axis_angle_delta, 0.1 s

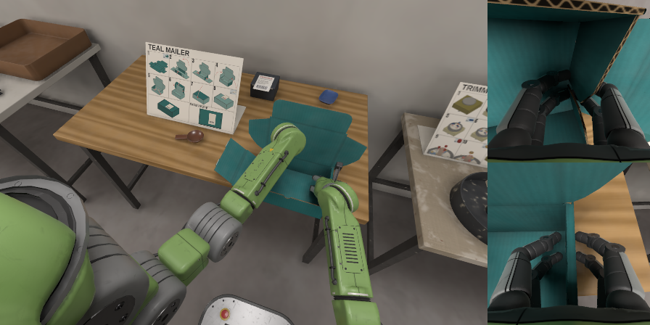R 589 -122 809, 67 -4 -74, -2 -100 3, 19, tips 18 -18 146, 18 17 146, -18 17 146, -18 -18 146. L 558 105 796, 8 26 -96, 2 97 26, 0, tips 18 9 147, 18 -4 144, -18 -3 144, -18 10 147. Base. Camera 100 23 1501, 57 19 -80, 31 -95 0

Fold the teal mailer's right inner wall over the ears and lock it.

right position: -0.2 -0.1 -1.0; rotation: -0.07 -1.00 0.01 2.5; gripper: 3.1; thumb: 0.0 -0.5 0.0; index: 0.0 0.7 0.1; middle: 0.0 0.7 0.0; ring: 0.0 -0.5 0.1
left position: -0.2 0.1 -1.0; rotation: -0.23 0.84 -0.49 0.3; thumb: 0.0 -1.6 -0.8; index: 0.0 1.7 -0.8; middle: 0.0 1.7 -0.9; ring: 0.0 -2.5 -1.3
base: 0.0 0.0 0.0
